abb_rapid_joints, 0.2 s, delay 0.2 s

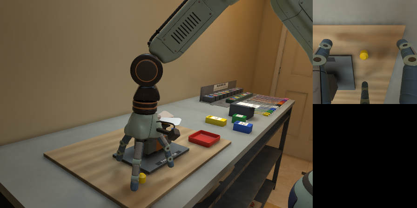R joints -35 31 104 -6 40 -20, 391 288 54, 0 0 -100, 49 87 0, 142, tips 0 -83 147, 71 41 147, -71 41 147. Torso joints 286. Base. Camera 44 697 353, 59 -77 -24, -78 -62 7
MoveAbsJ [-35.4,31.2,103.6,-6.4,39.7,-20.5], vmax, fine, tool0;
g_MoveTo 142.1;
Set_thumb [0.0,-82.7,146.6];
Set_index [70.5,40.6,146.9];
Set_middle [-70.9,41.0,147.0];
Set_torso [286.1];
Set_base [0.0,0.0,0.0];

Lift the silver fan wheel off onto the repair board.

MoveAbsJ [-35.4,28.0,103.0,-6.0,43.5,-19.6], vmax, fine, tool0;
g_MoveTo 123.7;
Set_thumb [0.0,-69.8,146.6];
Set_index [59.7,34.1,146.8];
Set_middle [-60.9,35.0,147.0];
